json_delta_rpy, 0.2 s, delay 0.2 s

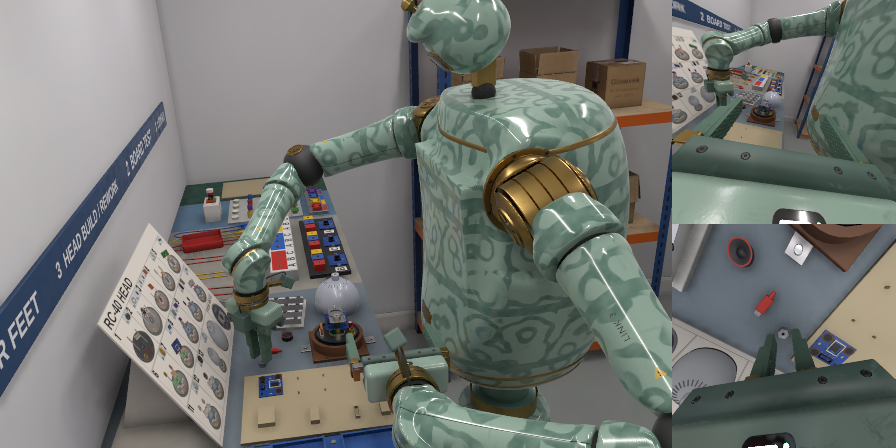R 461 -127 30, -2 -1 -100, -73 69 0, 22. L 244 144 208, 2 -100 -1, -100 -2 0, 110. Base. Camera 380 923 718, -8 -92 -37, -99 11 -7

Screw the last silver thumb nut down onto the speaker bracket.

{"right": {"position": {"x": -0.4, "y": -0.6, "z": -3.4}, "rotation": {"roll": 0.0, "pitch": 0.1, "yaw": -0.4}}}
